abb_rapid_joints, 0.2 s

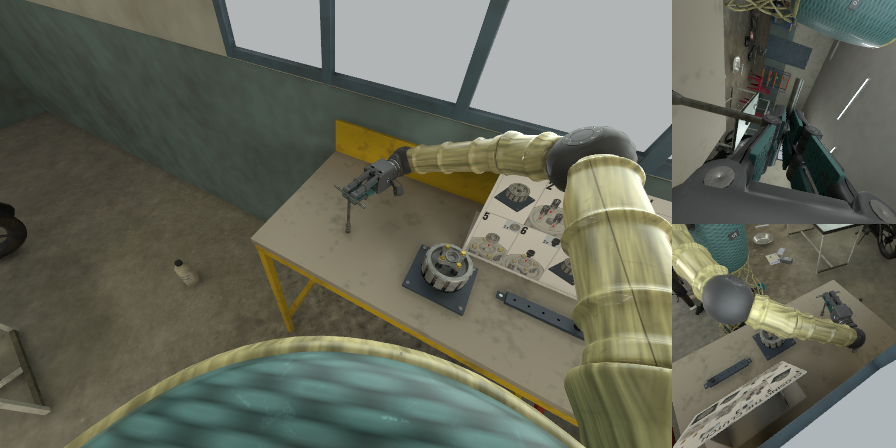R joints 91 17 51 69 15 -96 -35, 702 54 160, -78 63 2, 2 -1 100, 8. Torso joints 735. Base. Camera 126 11 728, 63 10 -77, 15 -99 0
MoveAbsJ [91.3,17.3,51.0,68.5,15.3,-95.7,-34.7], vmax, fine, tool0;
g_MoveTo 8.2;
Set_torso [735.2];
Set_base [0.0,0.0,0.0];

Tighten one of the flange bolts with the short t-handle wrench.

MoveAbsJ [91.3,17.2,50.9,68.6,15.0,-95.4,-34.9], vmax, fine, tool0;
g_MoveTo 0.2;
Set_base [0.1,0.0,0.0];
